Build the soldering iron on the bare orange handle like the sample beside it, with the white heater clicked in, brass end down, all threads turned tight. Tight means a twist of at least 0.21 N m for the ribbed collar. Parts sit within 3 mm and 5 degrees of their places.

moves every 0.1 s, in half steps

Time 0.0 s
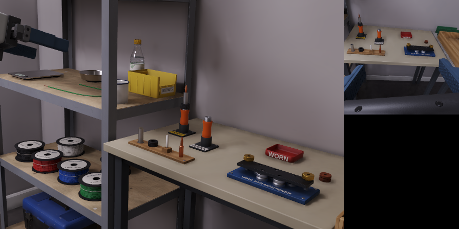C514 R446518438570529565571479433110e376435458

hold
B504500500
B514500500
B527500500
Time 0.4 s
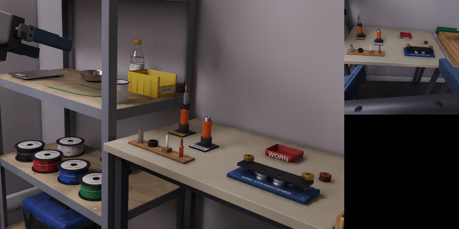C514 R448518439571529565571479432110e378435460

B537500500
B542500500
B541500500
B534500500
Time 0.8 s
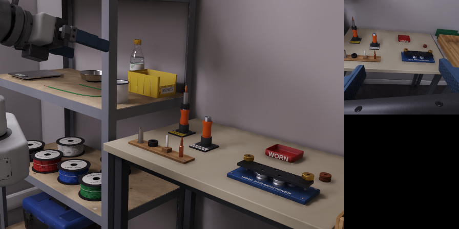C514 R464519447570529565571479433110e392435467

B523500500
hold
hold
hold
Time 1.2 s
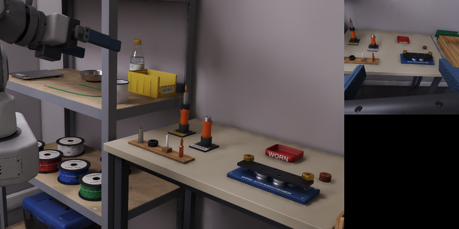C514 R467518449571529565571479433110e397435470

hold
hold
hold
R518516513500494510496
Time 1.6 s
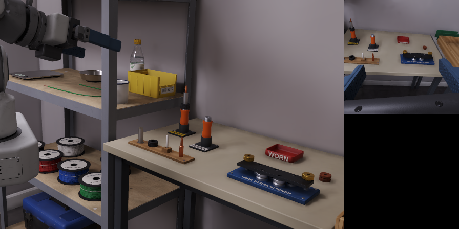C514 R467519449570530565571479433110e397435470

R538536530499488522490
R556554548497484532500
R562562557493482534494
R561564566490482535500
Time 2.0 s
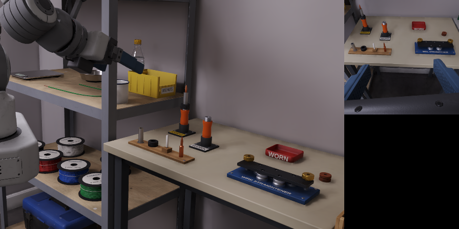C514 R479530460554545571582494442094e403436466

R560564568488482533494
R554564572486484529500
R551564576484484525494
R546564580482486524500
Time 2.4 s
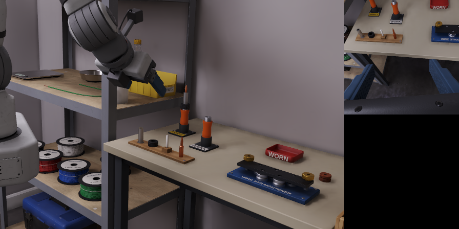C514 R490543475534562571588506453082e414438465

R542562582482488521494
R538560584480488518500
R533558588479488515494
R530556591479490512500
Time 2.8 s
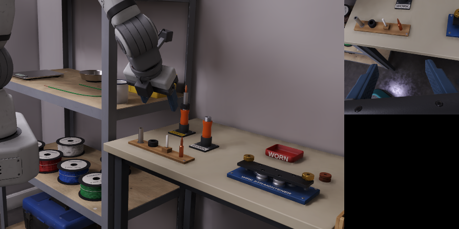C514 R497555492519575564590512459070e426441469

R528556592480490510494
R521554594481490506500
R515552595480490503494
R511550597482492502500
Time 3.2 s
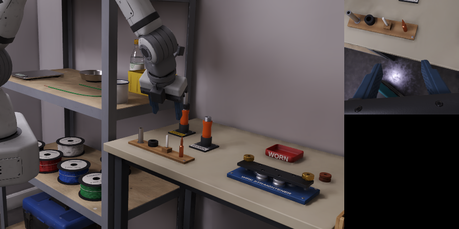C514 R502567512511584553593510464058e436445478

R508548597483492500494
R503548598484492498500
R498546598484492495495
R492542596486492495500
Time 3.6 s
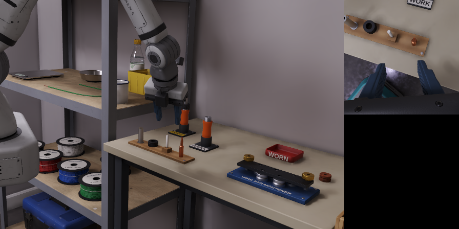C514 R502577532510590543595505468046e443449491

R491538590489492495500
R491528570492494494500
R493518547494496495500
R496506522
